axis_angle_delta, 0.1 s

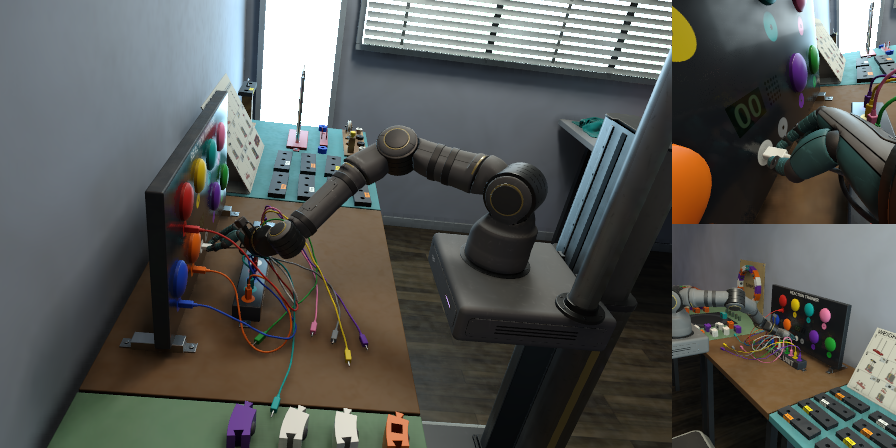R 679 -92 82, 84 6 -54, 7 -100 -1, 4, tips 13 29 103, 13 54 105, 6 37 53. Base. Camera 488 941 734, -7 -88 -48, -99 2 12

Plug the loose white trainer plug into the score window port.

position: -1.3 0.1 0.6; rotation: 0.03 0.06 1.00 0.7; gripper: 0.3; thumb: 0.0 0.0 0.0; index: 0.0 -0.2 -0.1; middle: 0.0 0.0 0.1
base: 0.0 0.0 0.0
